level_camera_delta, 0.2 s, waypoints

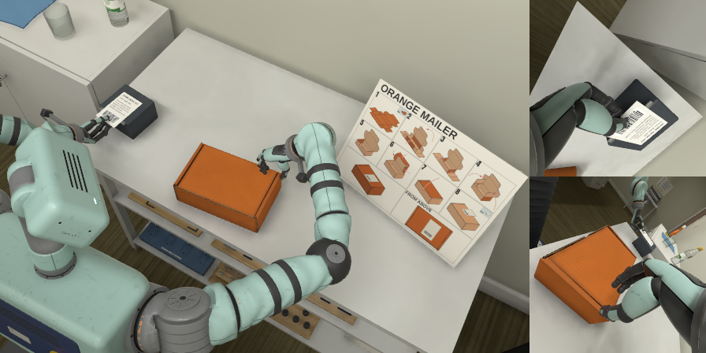R 25 1109 742, 0 100 0, -91 0 41, 33, tips 13 17 105, 18 62 105, 3 62 105. L -452 1164 960, 60 3 80, 2 -100 2, 0, tips 13 -35 104, 17 -43 105, 4 -44 105. Base. Camera 1989, 0 84 55, 100 0 0

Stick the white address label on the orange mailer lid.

R500500500500500500499t500501500i500500500m500500500 L499500499t501488496i500507497m500504498 B500500500
